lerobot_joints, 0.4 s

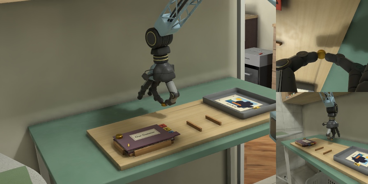R joints -42 44 -6 88 5 49 1, 655 457 71, 0 -1 -100, 84 55 0, 16, tips 0 -22 158, 30 122 159, 0 17 160, -30 124 157. Torso joints 475. Camera -702 654 574, 95 -6 -31, -10 -99 -9
{"j1.pos": -41.7, "j2.pos": 44.2, "j3.pos": -6.1, "j4.pos": 87.7, "j5.pos": 5.4, "j6.pos": 48.6, "j7.pos": 0.6, "grip.pos": 11, "thumb_x.pos": 0.0, "thumb_y.pos": -22.3, "thumb_z.pos": 158.5, "index_x.pos": 30.3, "index_y.pos": 122.2, "index_z.pos": 158.7, "middle_x.pos": 0.0, "middle_y.pos": 17.3, "middle_z.pos": 160.3, "ring_x.pos": -30.3, "ring_y.pos": 124.1, "ring_z.pos": 157.3, "t1.pos": 474.9}

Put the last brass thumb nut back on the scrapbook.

{"j1.pos": -38.9, "j2.pos": 41.5, "j3.pos": 6.7, "j4.pos": 92.4, "j5.pos": -6.4, "j6.pos": 47.0, "j7.pos": -35.3, "grip.pos": 1, "thumb_x.pos": 0.0, "thumb_y.pos": -15.3, "thumb_z.pos": 155.1, "index_x.pos": 30.3, "index_y.pos": 121.6, "index_z.pos": 159.0, "middle_x.pos": 0.0, "middle_y.pos": 7.0, "middle_z.pos": 155.4, "ring_x.pos": -30.3, "ring_y.pos": 123.9, "ring_z.pos": 157.4, "t1.pos": 475.6}
